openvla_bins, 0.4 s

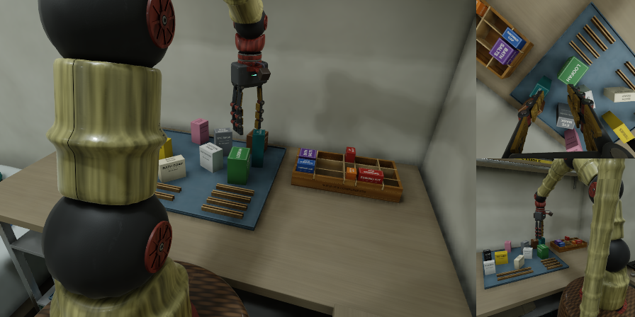R 30 -102 915, -1 87 49, -88 22 -41, 54. Base. Camera 515, 1 -87 -49

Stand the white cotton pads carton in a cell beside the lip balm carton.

55 138 136 130 89 106 104 128 128 128
